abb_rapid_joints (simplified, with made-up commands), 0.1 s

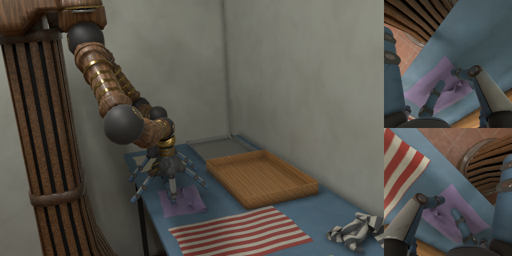R joints 84 65 -141 134 36 -78 -21, 318 -269 69, 0 0 -100, 0 100 0, 28, tips 0 -24 179, 146 0 157, 0 24 179, -146 0 157. L joints 37 35 -114 118 32 -100 -1, 329 -59 71, 0 0 -100, 0 100 0, 28, tips 0 24 179, 146 0 157, 0 -24 179, -146 0 157. Torso joints 513. Base. Camera 98 -1669 725, 22 94 -26, 97 -25 -8
T_ROB_R: MoveAbsJ [83.5,65.4,-141.1,134.3,35.5,-77.5,-21.0], v10, fine, tool0;
T_ROB_R: g_MoveTo 28.4;
T_ROB_R: Set_thumb [0.0,-23.9,179.1];
T_ROB_R: Set_index [146.2,-0.1,157.5];
T_ROB_R: Set_middle [-0.2,24.1,179.0];
T_ROB_R: Set_ring [-145.8,0.0,157.3];
T_ROB_L: MoveAbsJ [36.6,34.9,-114.5,118.4,32.0,-100.3,-1.1], v10, fine, tool0;
T_ROB_L: g_MoveTo 28.0;
T_ROB_L: Set_thumb [0.0,23.8,179.1];
T_ROB_L: Set_index [146.3,0.0,157.4];
T_ROB_L: Set_middle [0.1,-23.8,178.6];
T_ROB_L: Set_ring [-145.6,0.0,157.3];
Set_torso [512.8];
Set_base [0.0,0.0,0.0];

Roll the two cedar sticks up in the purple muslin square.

T_ROB_R: MoveAbsJ [84.8,64.5,-143.6,134.3,33.1,-77.4,-20.7], v150, fine, tool0;
T_ROB_R: g_MoveTo 28.0;
T_ROB_R: Set_thumb [0.0,-23.7,179.0];
T_ROB_R: Set_index [145.6,-0.1,157.3];
T_ROB_R: Set_middle [0.1,24.2,179.4];
T_ROB_R: Set_ring [-145.3,0.0,158.1];
T_ROB_L: MoveAbsJ [37.2,34.4,-116.9,118.3,30.8,-99.5,0.0], v100, fine, tool0;
T_ROB_L: g_MoveTo 27.9;
T_ROB_L: Set_thumb [0.0,24.2,178.6];
T_ROB_L: Set_index [145.6,0.0,157.1];
T_ROB_L: Set_middle [0.2,-24.4,178.6];
T_ROB_L: Set_ring [-146.0,0.0,157.0];
